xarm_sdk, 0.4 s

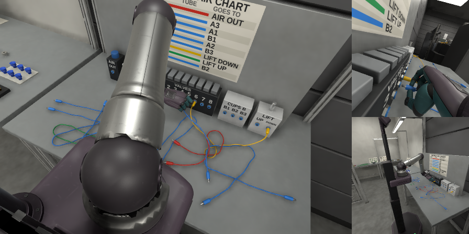R 576 73 931, 39 -37 -84, -6 -93 38, 1, tips 17 34 106, 19 57 108, 7 45 63, -10 43 55, -22 42 51. Base. Camera -36 -107 1584, 61 22 -76, 42 -91 7
arm.set_servo_cartesian([575.7, 73.4, 930.6, 156.0, -22.6, 6.3])
arm.set_gripper_position(12)
arm.move_thumb(17.3, 34.4, 105.8)
arm.move_index(18.5, 56.6, 107.7)
arm.move_middle(6.8, 44.9, 63.0)
arm.move_ring(-10.0, 43.0, 55.5)
arm.move_little(-22.3, 42.1, 51.0)
base.move(0.0, 0.0, 0.0)

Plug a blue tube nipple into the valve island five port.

arm.set_servo_cartesian([591.5, 74.9, 931.2, 156.0, -22.5, 6.0])
arm.set_gripper_position(0)
arm.move_thumb(18.3, 40.5, 102.9)
arm.move_index(19.5, 49.6, 103.9)
arm.move_middle(6.9, 44.9, 63.1)
arm.move_ring(-10.2, 42.8, 55.7)
arm.move_little(-21.9, 42.1, 51.2)
